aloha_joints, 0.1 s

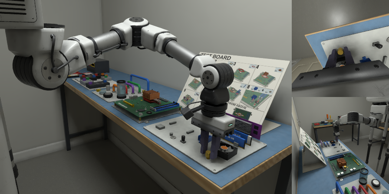R joints -19 106 104 113 80 72 -91, 611 -262 23, 0 0 -100, 0 100 0, 24. Torso joints 649. Base. Camera 147 -606 353, 55 79 -29, 82 -57 1
[-0.333, 1.851, 1.810, 1.980, 1.401, 1.248, -1.586, 0.22, 0.649, 0.000, 0.000, 0.000]

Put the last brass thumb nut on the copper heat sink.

[-0.333, 1.851, 1.809, 1.980, 1.401, 1.248, -1.586, 0.00, 0.649, 0.000, 0.000, 0.000]
